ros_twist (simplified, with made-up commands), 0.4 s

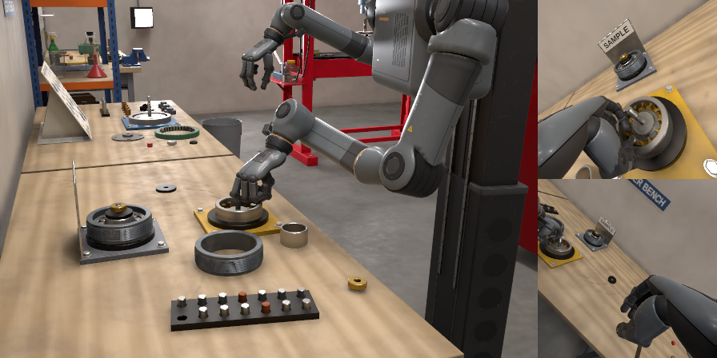R 356 -467 267, 0 -1 -100, 95 33 0, 17, tips 17 30 124, 25 63 125, 6 63 125, -13 40 67. L 426 -26 51, 0 0 -100, -86 -52 1, 6, tips 17 -30 108, 25 -62 109, 6 -44 74, -13 -40 66. Camera 574 1158 492, -15 -94 -30, -99 15 0

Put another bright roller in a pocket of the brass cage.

right_twist: {linear: {x: 0.000, y: 0.000, z: 0.000}, angular: {x: 0.00, y: 0.00, z: 0.00}}
right_gripper: {position: 0.017}
right_thumb: {thumb_x: 0.000, thumb_y: 0.000, thumb_z: 0.000}
right_index: {index_x: 0.000, index_y: 0.000, index_z: 0.000}
right_middle: {middle_x: 0.000, middle_y: 0.000, middle_z: 0.000}
right_ring: {ring_x: 0.000, ring_y: 0.000, ring_z: 0.000}
left_twist: {linear: {x: 0.006, y: 0.023, z: 0.046}, angular: {x: 0.00, y: 0.00, z: 0.00}}
left_gripper: {position: 0.009}
left_thumb: {thumb_x: 0.000, thumb_y: 0.005, thumb_z: 0.000}
left_index: {index_x: -0.001, index_y: -0.005, index_z: 0.000}
left_middle: {middle_x: 0.000, middle_y: 0.000, middle_z: 0.000}
left_ring: {ring_x: 0.000, ring_y: 0.000, ring_z: 0.000}
